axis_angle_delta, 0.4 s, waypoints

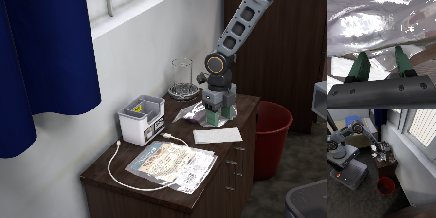R 405 350 469, 0 0 -100, 36 -93 0, 51. Camera -606 828 1106, 84 -25 -47, -32 -95 -6

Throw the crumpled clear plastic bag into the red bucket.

position: 0.0 0.0 -0.2
